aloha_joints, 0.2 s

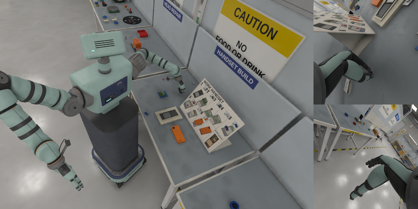R joints 20 147 -51 142 32 -5 98, 307 -412 209, 0 0 -100, 100 0 0, 81, tips 13 -10 103, 18 89 104, 3 90 105. L joints -46 50 34 112 90 -51 -24, 217 560 28, 4 18 -98, -98 21 0, 4, tips 12 -26 105, 13 -49 106, 5 -37 58. Torso joints 269. Base. Camera 706 -397 1041, -40 52 -75, 74 67 8
[-0.802, 0.866, 0.592, 1.959, 1.573, -0.899, -0.417, 0.05, 0.012, -0.026, 0.105, 0.013, -0.049, 0.106, 0.005, -0.037, 0.058, 0.349, 2.570, -0.888, 2.471, 0.550, -0.082, 1.708, 1.00, 0.013, -0.010, 0.103, 0.018, 0.089, 0.104, 0.003, 0.090, 0.105, 0.269, 0.000, 0.000, 0.000]

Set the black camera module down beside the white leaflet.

[-0.763, 0.953, 0.578, 1.823, 1.824, -0.965, -0.370, 0.01, 0.014, -0.032, 0.103, 0.014, -0.045, 0.104, 0.005, -0.037, 0.058, 0.349, 2.570, -0.888, 2.471, 0.550, -0.083, 1.708, 1.00, 0.013, -0.010, 0.103, 0.018, 0.089, 0.104, 0.003, 0.090, 0.105, 0.269, 0.000, 0.000, 0.000]
